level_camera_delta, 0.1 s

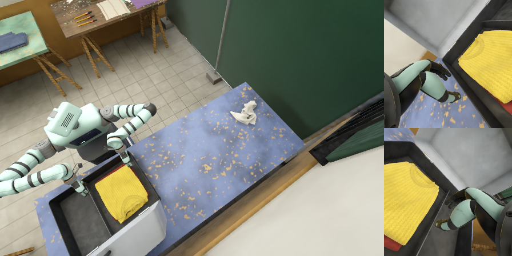R -640 1165 116, 0 100 -1, 56 -1 -83, 43, tips 12 12 105, 18 68 106, 3 67 106. L -405 1165 285, 0 100 0, -55 0 83, 43, tips 12 -12 105, 18 -68 105, 3 -68 105. Base. Camera 1397, 1 91 42, 100 -1 0

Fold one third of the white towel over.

R500500500500500500501t500500500i500500500m500500500 L500500500500500500499t500500500i500500500m500500500 B499522499
